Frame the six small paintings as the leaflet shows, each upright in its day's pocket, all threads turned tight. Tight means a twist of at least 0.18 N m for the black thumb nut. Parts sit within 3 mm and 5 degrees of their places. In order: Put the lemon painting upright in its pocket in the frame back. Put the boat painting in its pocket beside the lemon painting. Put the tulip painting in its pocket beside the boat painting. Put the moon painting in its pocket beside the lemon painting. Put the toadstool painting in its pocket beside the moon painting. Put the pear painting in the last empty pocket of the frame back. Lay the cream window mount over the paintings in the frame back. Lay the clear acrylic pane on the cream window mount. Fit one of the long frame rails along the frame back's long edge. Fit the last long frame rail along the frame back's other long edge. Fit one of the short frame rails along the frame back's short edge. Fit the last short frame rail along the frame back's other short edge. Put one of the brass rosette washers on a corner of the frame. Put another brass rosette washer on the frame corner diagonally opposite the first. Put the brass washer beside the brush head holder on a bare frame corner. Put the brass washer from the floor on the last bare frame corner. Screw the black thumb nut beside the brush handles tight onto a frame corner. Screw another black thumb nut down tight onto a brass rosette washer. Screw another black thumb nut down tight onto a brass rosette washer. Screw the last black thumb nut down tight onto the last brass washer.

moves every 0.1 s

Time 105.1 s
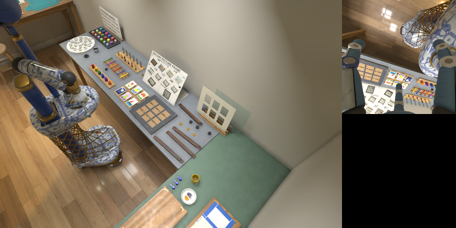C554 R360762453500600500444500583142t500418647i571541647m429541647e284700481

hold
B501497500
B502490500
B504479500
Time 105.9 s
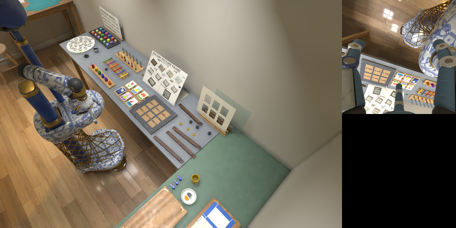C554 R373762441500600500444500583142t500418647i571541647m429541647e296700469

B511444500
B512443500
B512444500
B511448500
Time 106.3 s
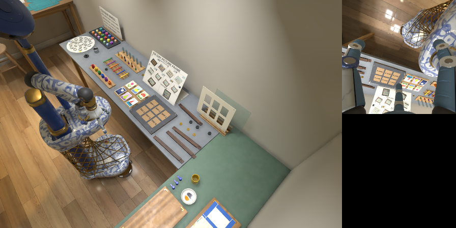C554 R390762423500600500444500583142t500418647i571541647m429541647e314700452

B509453500
B508460500
B506469500
B504480500
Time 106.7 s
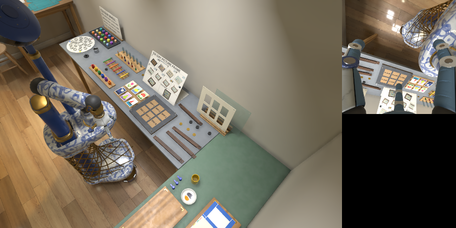C554 R403762410500600500444500583142t500418647i571541647m429541647e326700439

B502491500
hold
hold
R501504511499503500500t500504500i496498500m504498500
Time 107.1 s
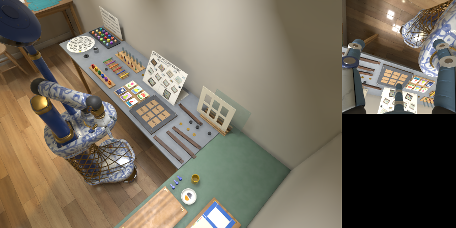C554 R404762410500600500445500583142t500418647i571541647m429541647e328700438

R502509523499506499500t500510500i492495500m508495500
R503514537498509499500t500512500i490494500m510494500
R504517545498511499500t500510500i491495500m509495500
R505520551497513499500t500507500i491495500m509495500
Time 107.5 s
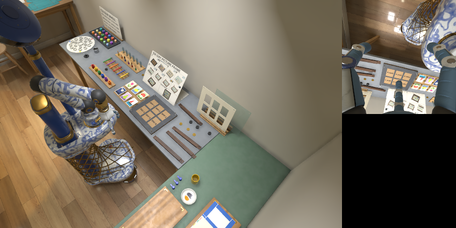C554 R405767423501600497455503589123t500430647i561535647m440535647e325699443

R505521554497514498500t500506500i491495500m509495500
R505521554497514498500t500505500i491495500m509495500
R505522554498513499500t500506500i491495500m509495500
R505522555498513499500t500507500i491495500m509495500
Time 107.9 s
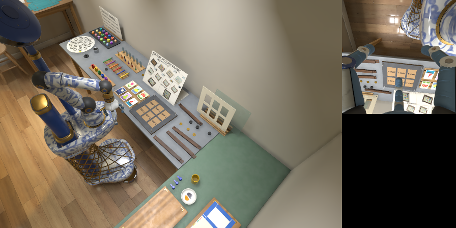C554 R407777448502599490476510596100t500438647i549528647m451528647e327697448

R505522555498514499500t500508500i491494500m509495500
R505523555498514499500t500508500i492495500m508495500
R505523555498514500500t500508500i496498500m504498500
R505523555498513500500t500508500i497499500m503498500
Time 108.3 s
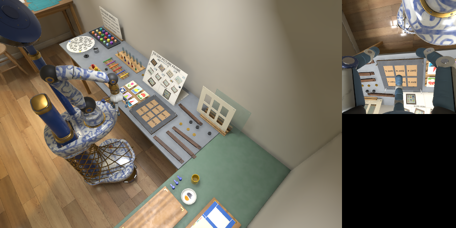C554 R409787470500599485496515599082t500448647i541524647m459524647e337692455

R505523555498513500500t500497500
R505523555498514500500t500506499i487493498m513493498
R506523555498514500500t500502500i499499500m501500500
R505523555498514500500
